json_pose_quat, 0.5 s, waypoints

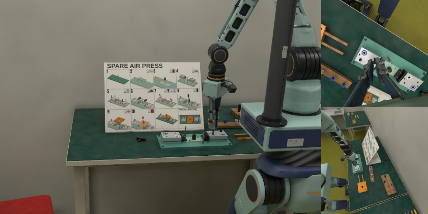R 297 192 83, 2 -2 -100, -71 70 -3, 8. Base. Camera -1107 630 649, 93 -15 -33, -15 -99 3
{"arm": {"position": [0.297, 0.192, 0.083], "rotation": [0.006, -0.385, 0.923, -0.014], "gripper": 0.008}, "base": [0.000, 0.000, 0.000]}

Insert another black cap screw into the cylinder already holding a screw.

{"arm": {"position": [0.297, 0.192, 0.071], "gripper": 0.000}}
